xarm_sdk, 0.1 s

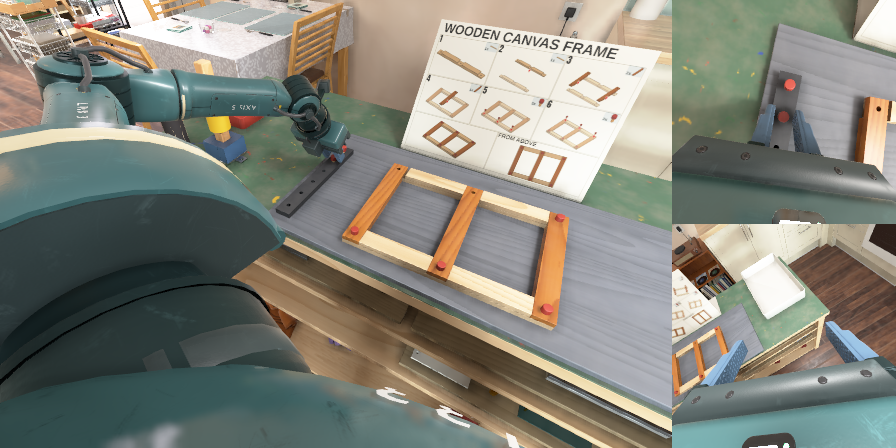R 376 -346 1287, 76 3 -65, -1 -100 -6, 110. L 488 566 904, 50 17 -85, 34 -94 1, 26. Base. Head 51 46. Camera 81 62 1336, 44 54 -72, 77 -64 0
right.set_servo_cartesian([375.6, -346.0, 1286.8, -174.9, -49.6, -4.4])
right.set_gripper_position(850)
left.set_servo_cartesian([487.5, 566.2, 904.4, 179.3, -32.2, 20.3])
left.set_gripper_position(201)
base.move(0.0, 0.0, 0.0)
head.move(50.5, 45.8)

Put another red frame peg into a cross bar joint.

right.set_servo_cartesian([375.6, -345.8, 1286.6, -174.9, -49.6, -4.4])
left.set_servo_cartesian([487.7, 566.3, 904.1, 179.8, -31.9, 20.1])
left.set_gripper_position(0)
